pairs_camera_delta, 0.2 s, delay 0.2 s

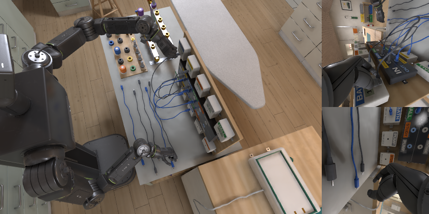R 59 282 953, 41 84 36, 83 -51 23, 12, tips 13 21 104, 13 56 105, 5 36 63, -8 34 55, -18 33 50. L 72 -267 935, 71 9 70, -27 -88 39, 1, tips 13 -31 105, 14 -51 106, 5 -38 52, -8 -36 47, -18 -35 42. Base. Camera 1046, 0 -40 -92

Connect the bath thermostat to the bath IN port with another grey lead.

R: position x=+1 y=+0 z=+0 rotation rx=+0.0 ry=-0.1 rz=+0.0 grip=+1 thumb thumb_x=+0 thumb_y=-1 thumb_z=+0 index index_x=+1 index_y=+0 index_z=+0 ring ring_x=+0 ring_y=+0 ring_z=+0 little little_x=+1 little_y=+0 little_z=-1 | L: position x=+4 y=-2 z=+2 rotation rx=+0.4 ry=+0.6 rz=+1.3 grip=-1 thumb thumb_x=+3 thumb_y=-24 thumb_z=-11 index index_x=+4 index_y=+24 index_z=-11 middle middle_x=+0 middle_y=+0 middle_z=+0 ring ring_x=+0 ring_y=+0 ring_z=+0 little little_x=+0 little_y=+0 little_z=+0 | base forward=+0 left=+0 turn_left=+0.0
